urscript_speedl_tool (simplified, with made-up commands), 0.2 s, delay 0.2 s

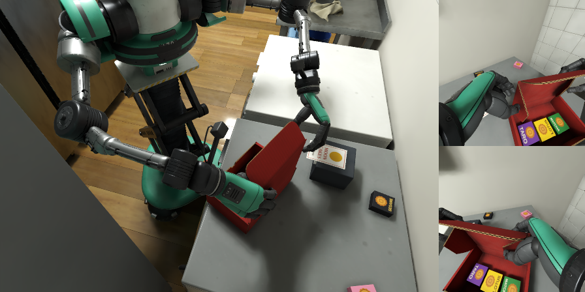R 102 541 293, 47 74 49, 74 -3 -67, 27, tips 16 26 125, 21 68 125, 4 68 125, -13 68 122, -28 70 109. L 220 545 428, -44 74 -51, -74 2 67, 27, tips 15 -26 125, 21 -68 126, 4 -67 125, -12 -68 122, -28 -70 109. Base. Camera 720, 0 79 61, 100 0 0

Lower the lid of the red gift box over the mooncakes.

right: speedl(in_tool([0.000, 0.000, 0.000, 0.00, 0.00, 0.00]), a=5)
right: rq_move(188)
right: set_thumb([0.000, 0.000, 0.000])
right: set_index([0.000, 0.000, 0.000])
right: set_middle([0.000, 0.000, 0.000])
right: set_ring([0.000, 0.000, 0.000])
right: set_little([0.000, 0.000, 0.000])
left: speedl(in_tool([-0.002, -0.019, 0.001, 0.00, 0.00, 0.00]), a=5)
left: rq_move(168)
left: set_thumb([0.000, 0.022, 0.001])
left: set_index([-0.001, -0.016, 0.000])
left: set_middle([0.004, -0.019, 0.000])
left: set_ring([0.001, -0.021, 0.001])
left: set_little([-0.001, -0.020, 0.000])
set_base([0.000, 0.000, 0.00])
